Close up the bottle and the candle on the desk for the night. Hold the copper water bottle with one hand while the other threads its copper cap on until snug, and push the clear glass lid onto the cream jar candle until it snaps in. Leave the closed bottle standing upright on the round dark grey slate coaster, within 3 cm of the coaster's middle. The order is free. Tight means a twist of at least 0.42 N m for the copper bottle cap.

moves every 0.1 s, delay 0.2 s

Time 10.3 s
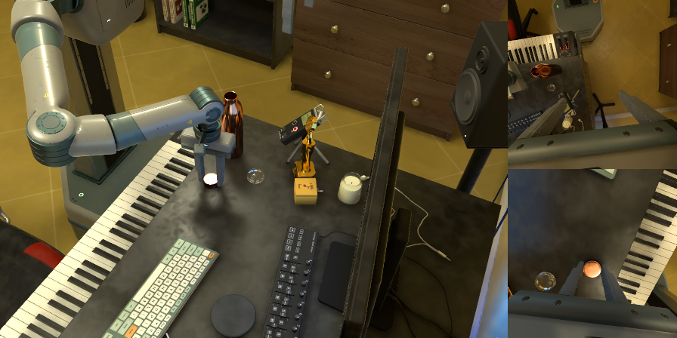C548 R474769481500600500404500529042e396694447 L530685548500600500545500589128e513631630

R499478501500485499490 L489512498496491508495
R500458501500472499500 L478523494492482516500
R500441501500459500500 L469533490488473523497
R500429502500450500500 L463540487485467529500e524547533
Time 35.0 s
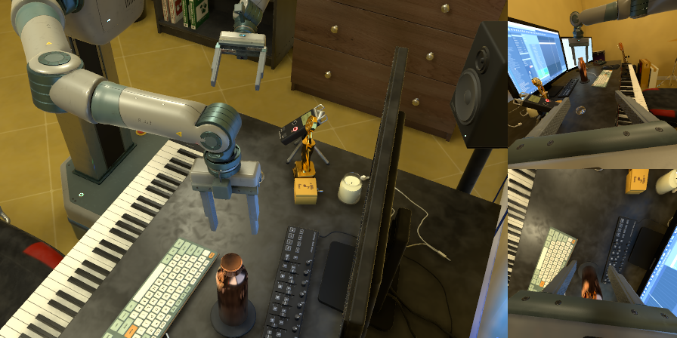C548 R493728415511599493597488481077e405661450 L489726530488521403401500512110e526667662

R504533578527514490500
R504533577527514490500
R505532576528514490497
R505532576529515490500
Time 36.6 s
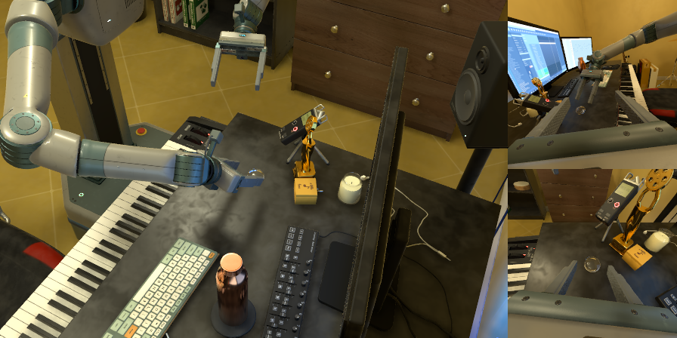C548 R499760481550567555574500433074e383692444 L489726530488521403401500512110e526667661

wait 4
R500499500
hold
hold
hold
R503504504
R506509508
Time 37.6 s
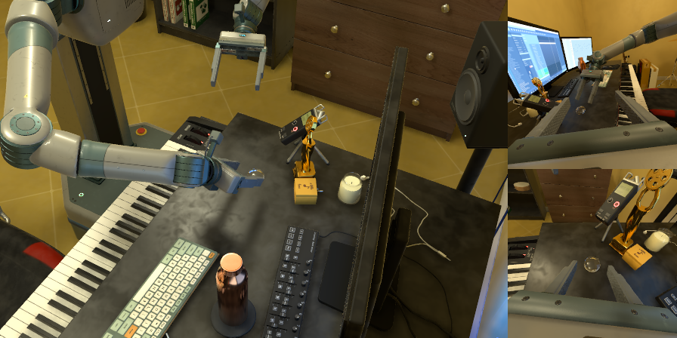C548 R499760481550567555574500433074e383692444 L489726530488521403401500512110e526667662

R511515512
R513517514
R512515514
R509512511
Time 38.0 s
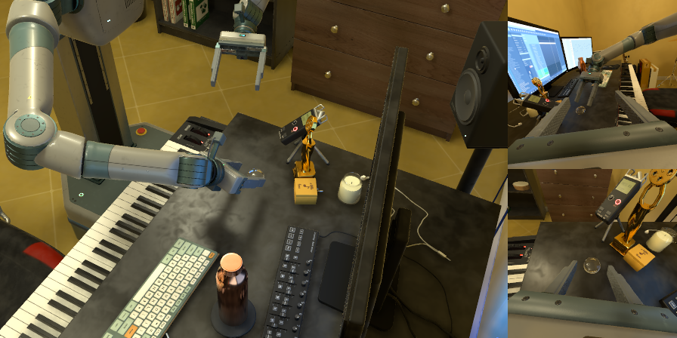C548 R501763483550567556574500433074e385693444 L489726530488521403401500512110e526667662

R506507508
R503504505
hold
hold
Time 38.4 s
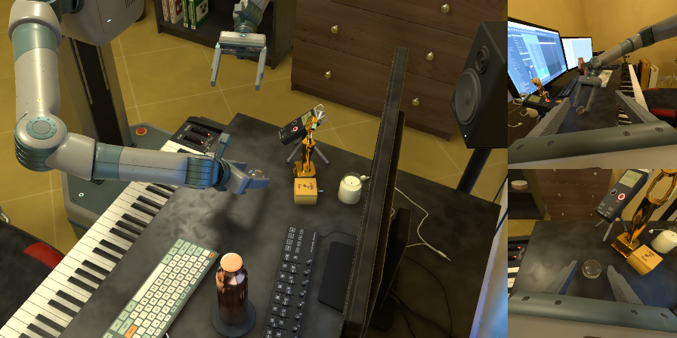C548 R504767486550567556574500433074e389696445 L489726530488521403401500512110e526667662

hold
R500499501499500500460
R500498501500500500460
R500498501500500500460
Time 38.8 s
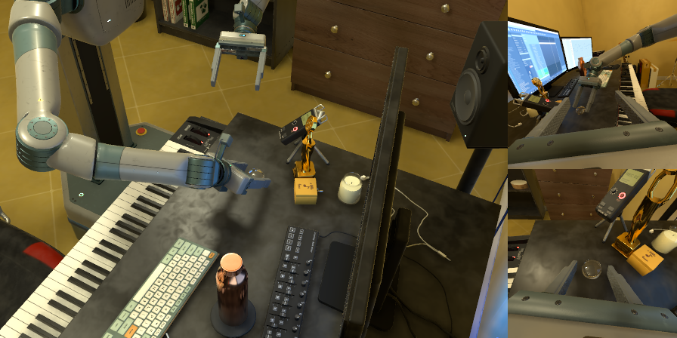C548 R505768486550567555574500433071e390696446 L489726530488521403401500512110e526667661

R499498501500500500490
R499495501500500500490
R500487500500500500490
R505475496
R512461490e509482500
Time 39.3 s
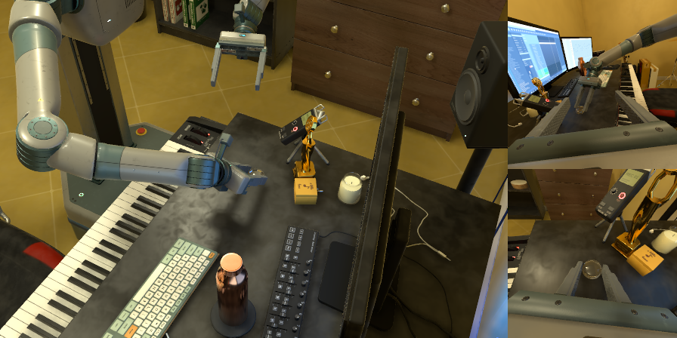C548 R505768486550567555574500433048e390696446 L489726530488521403401500512110e526667662

R521455480500503500500
R532455470499508500500
R541462462499513500500
R548470456500515500500
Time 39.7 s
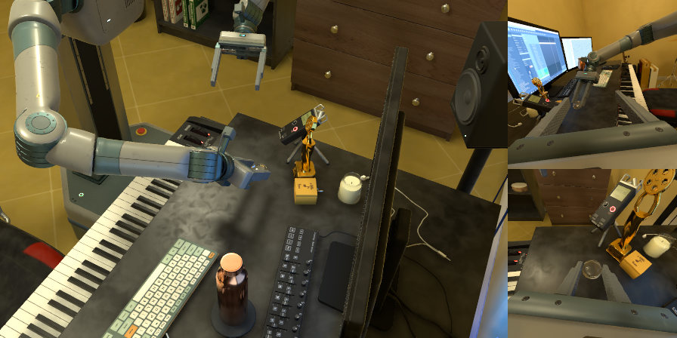C548 R508759483550567555574500433048e391692445 L489726530488521403401500512110e526667661

R552477454500516500500e539492511
R556481456500516500500e544493516
R559484463499517500500e549495519
R563485472499516499500e554495524
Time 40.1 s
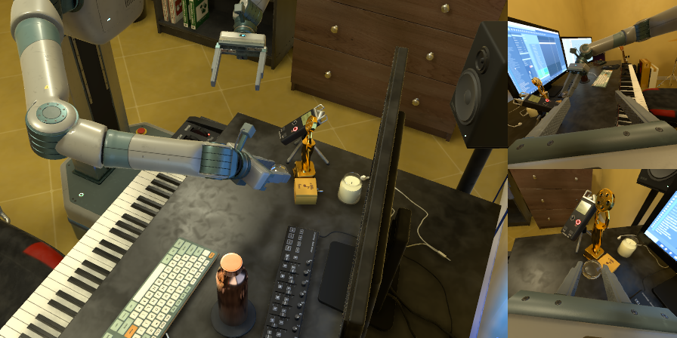C548 R521749471557567548565501424048e399688447 L489726530488521403401500512110e526667661

R558490484499514499500
R548494495499511499500
R532496501
R517497503499505500500
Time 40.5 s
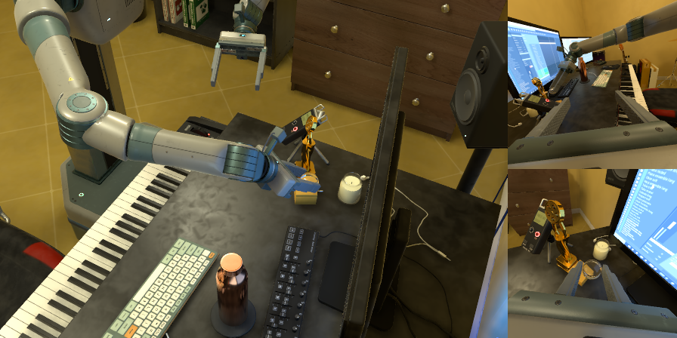C548 R540745461563567539552501414048e414686454 L489726530488521403401500512110e526667661

hold
R502498502500501500500
R500499502
hold
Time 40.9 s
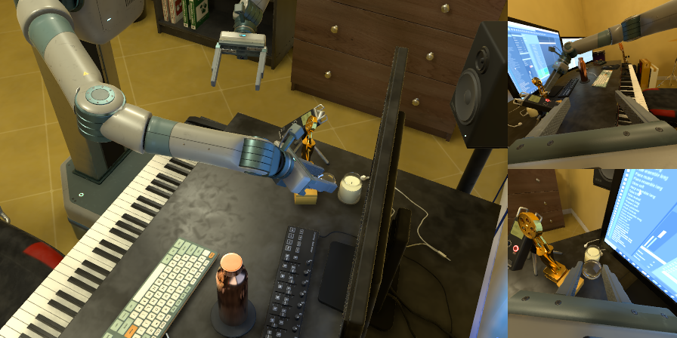C548 R548744461566567534545500411048e421685457 L489726530488521403401500512110e526667661

hold
hold
hold
hold
hold
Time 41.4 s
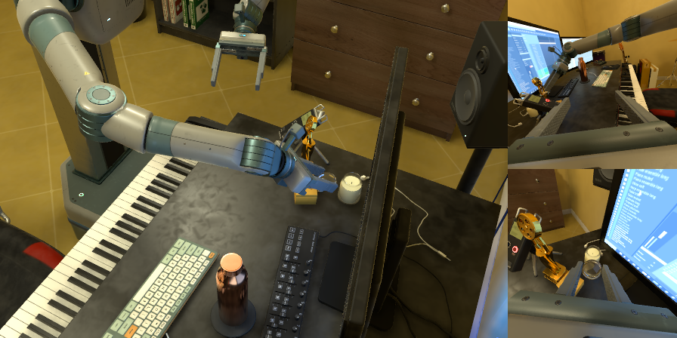C548 R548744462566567534546500411048e421685457 L489726530488521403401500512110e526667661

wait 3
R506499505
R515500509500501500500
R527502515
R535503518499502500500
R539503521499502499500
R538503521499502499500
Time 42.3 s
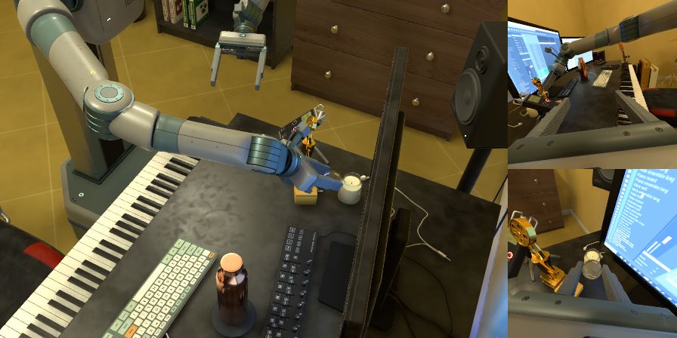C548 R553745464566567534545501411048e425686460 L489726530488521403401500512110e526667661

R531505517500502499500
R521508512
R511511507
R504512504
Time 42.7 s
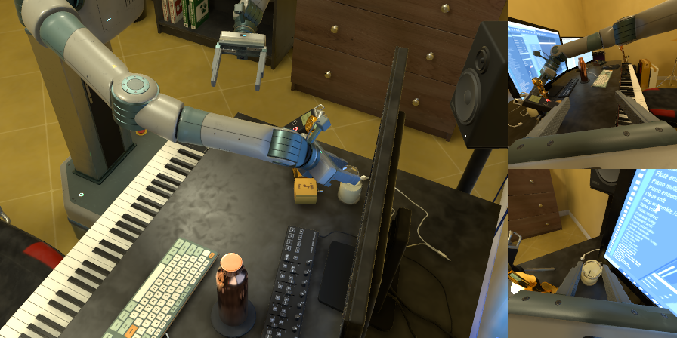C548 R565746470567567532544500410048e436688469 L489726530488521403401500512110e526667661

R502512503
R501513501
R501512502
R500511502
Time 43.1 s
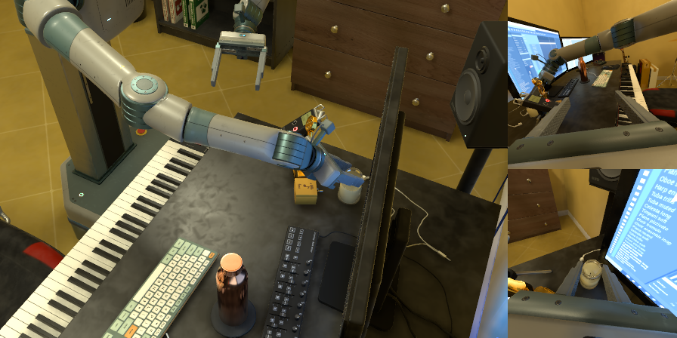C548 R567750471567567532543500410048e440691473 L489726530488521403401500512110e526667661

hold
R500510502
hold
hold
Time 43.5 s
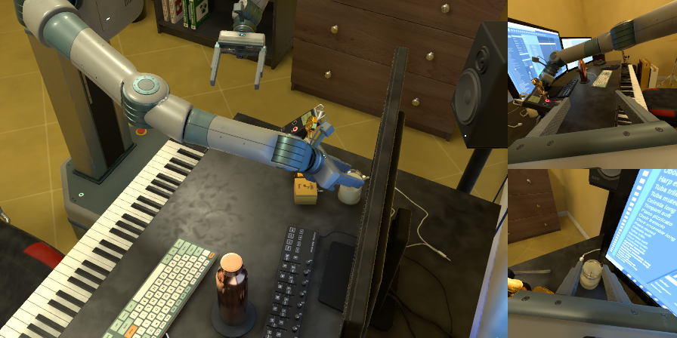C548 R567751471568566532543500410048e441693475 L489726530488521403401500512110e526667661

R500510502
hold
R500509502
R499506502
R499501501
R499497501
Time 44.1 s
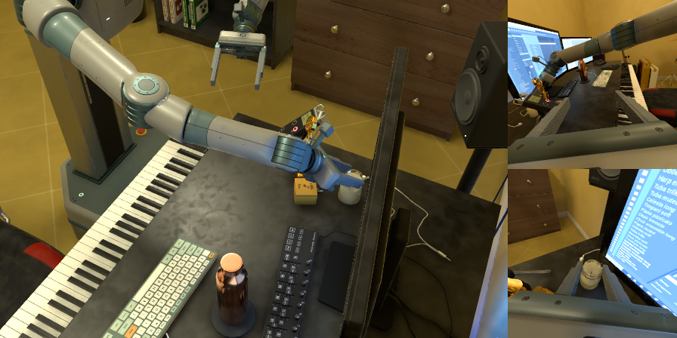C548 R567751471568566533543500410047e441693475 L489726530488521403401500512110e526667661

R498494501
R498493501
hold
L498498501
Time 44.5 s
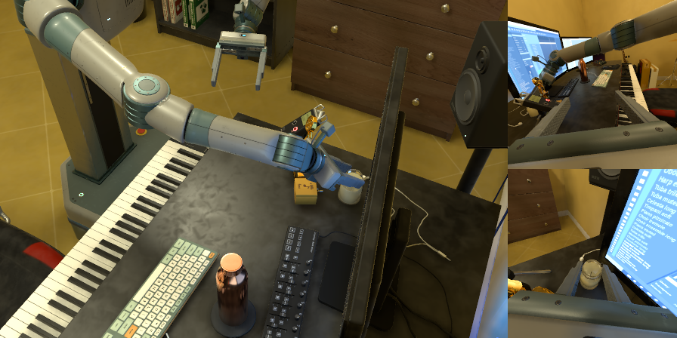C548 R567751471567567532543500410048e441692475 L490726530488521403401500512110e526667662

hold
hold
hold
hold
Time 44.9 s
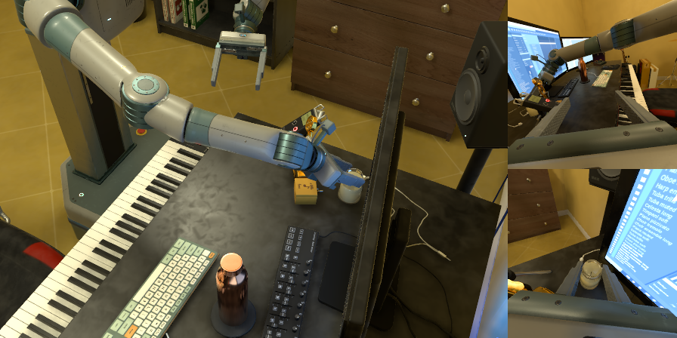C548 R567750471567567532543500410048e440691474 L489726530488521403401500512110e526667662

R498499501
R498500502
R498501502
R499502502500500500510
R499501501500500500509
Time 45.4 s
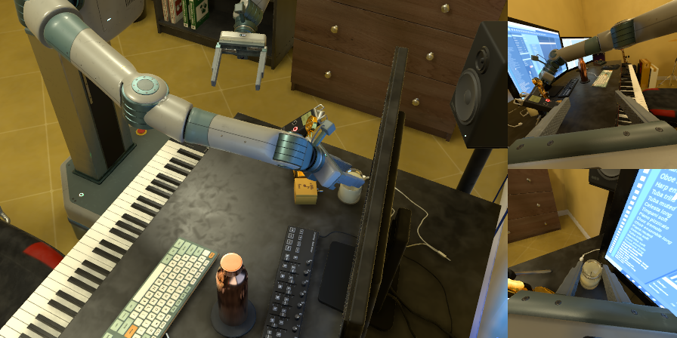C548 R567750471567567532543500410048e440691474 L490726530488521403401500512110e526667662

hold
R498500501
hold
R494495500e498496497 L498499500
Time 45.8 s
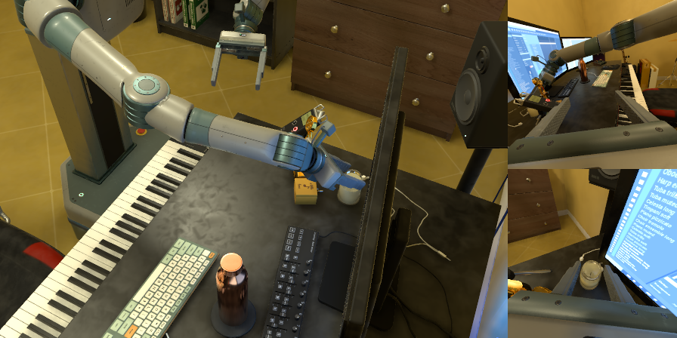C548 R567751471567567532543500410057e441692474 L489726530488521403401500512110e526667662

R490491497
R481483493
R473478489500500500507
R462473484
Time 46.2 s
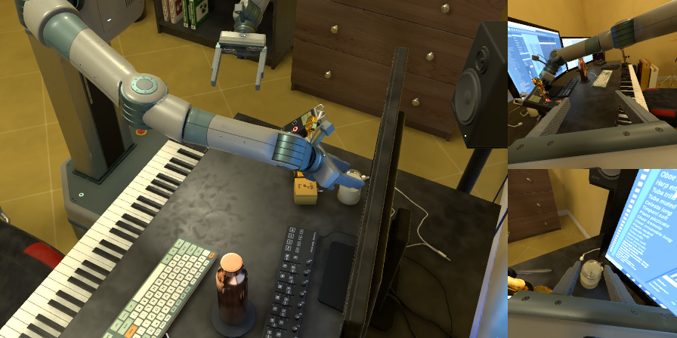C548 R566750470567567532543500410057e440691473 L489726530488521403401500512110e526667662

R452473481500500500522
R445472477
R441473476500500500507e445480464
R448477479
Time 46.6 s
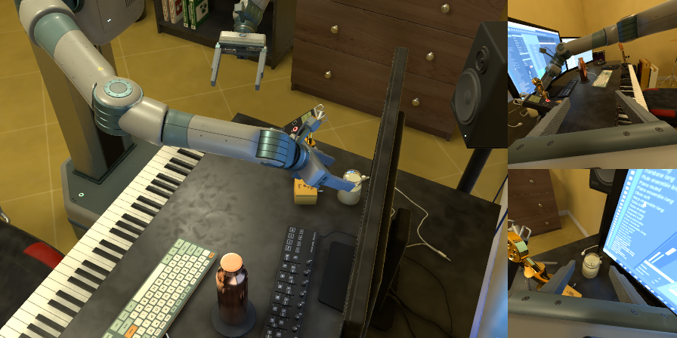C548 R555743465567567532543500410083e429685462 L489726530488521403401500512110e526667662

R460482484
R475489491
hold
hold
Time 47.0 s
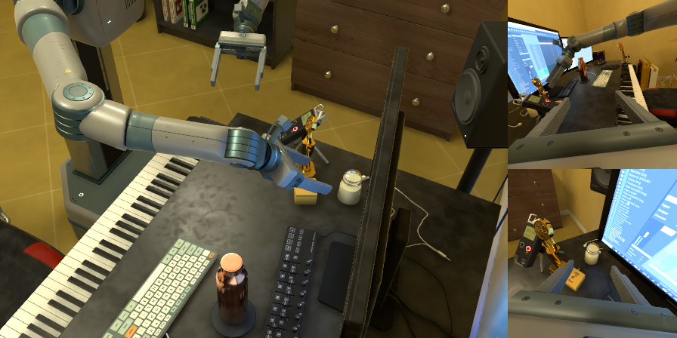C548 R540736458568567531542499409090e412679452 L489726530488521403401500512110e526667662

R498498501
hold
hold
hold
hold
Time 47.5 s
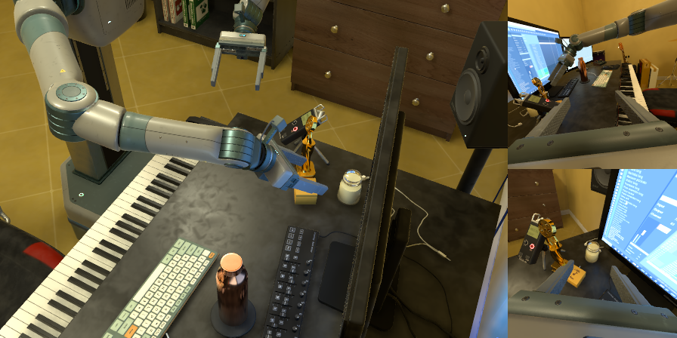C548 R538735457567567532543500410090e409679450 L489726530488521403401500512110e526667662

hold
R500499502
hold
hold
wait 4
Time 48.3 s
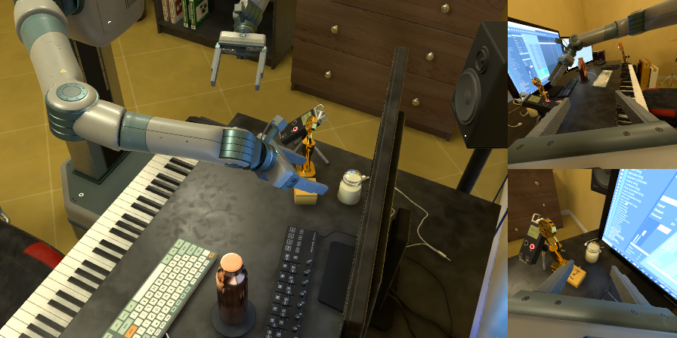C548 R538735457567567532543500410090e409679451 L489726530488521403401500512110e526667662

hold
hold
hold
hold
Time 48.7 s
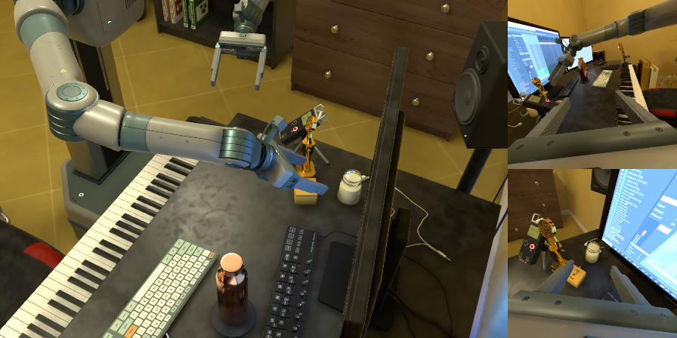C548 R538735457567567532543500410090e409679451 L489726530488521403401500512110e526667662

hold
hold
hold
hold
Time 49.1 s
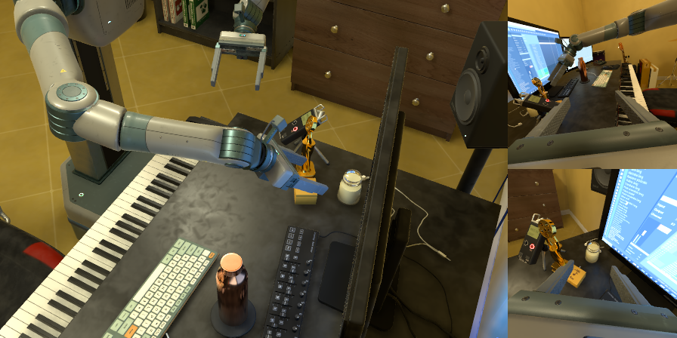C548 R538735457567567532543500410090e409679451 L489726530488521403401500512110e526667662

done
